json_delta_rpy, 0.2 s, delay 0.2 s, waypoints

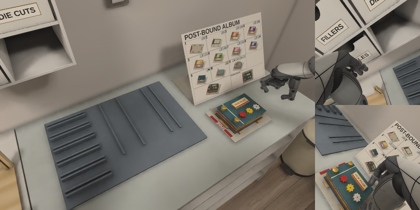R 391 -495 938, 1 1 -100, 97 23 1, 26, tips 15 22 122, 17 80 124, 7 47 80, -11 44 71. L 673 250 1166, 0 0 -100, -100 0 0, 104, tips 9 10 133, 25 -112 135, 7 -113 135, -11 -113 131. Base. Camera 253 168 1473, 51 -44 -74, -65 -76 0

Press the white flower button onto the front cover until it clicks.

{"right": {"position": {"x": -39.7, "y": 6.8, "z": 33.8}, "rotation": {"roll": -0.4, "pitch": 0.6, "yaw": 0.5}, "grip": 0.49, "thumb": {"thumb_x": -4.2, "thumb_y": -18.8, "thumb_z": 10.9}, "index": {"index_x": -0.2, "index_y": 16.1, "index_z": 11.3}, "middle": {"middle_x": -0.2, "middle_y": -0.7, "middle_z": 0.4}, "ring": {"ring_x": 0.0, "ring_y": -0.6, "ring_z": 0.4}}, "left": {"position": {"x": -0.1, "y": 0.6, "z": 0.0}, "rotation": {"roll": 0.0, "pitch": -0.1, "yaw": 0.0}}, "base": {"forward": 0.0, "left": 0.1, "turn_left": 0.0}}
